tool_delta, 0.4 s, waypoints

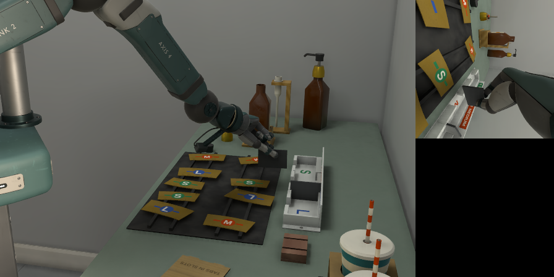R 160 429 1148, 75 65 -14, 25 -8 97, 0, tips 16 37 124, 17 51 125, 7 45 63. Base. Camera 526, 0 33 95, 100 0 0

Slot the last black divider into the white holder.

R476560558495495507500t502509497i501493498m500500500 B500500500
